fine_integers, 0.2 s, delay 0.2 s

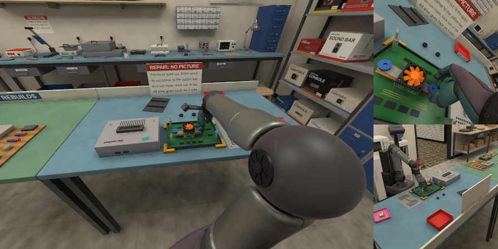R 488 -173 907, 0 0 -100, 93 -37 0, 28, tips 15 24 124, 24 67 125, 6 67 125, -10 39 65, -22 39 59. Base. Head -24 37. Camera 20 119 1341, 73 -32 -60, -41 -91 0
48814,-17262,90700,-26008,-17569,35,2795,1542,2422,12428,2403,6724,12541,582,6709,12532,-972,3942,6521,-2160,3901,5926,0,0,0,-4185,6486

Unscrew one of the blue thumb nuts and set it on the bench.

51008,-19151,90782,-26307,-17164,-2,1548,1498,2843,12423,2401,6729,12539,579,6716,12529,-973,4042,6574,-2109,3892,5880,9,-10,-2,-4183,6487
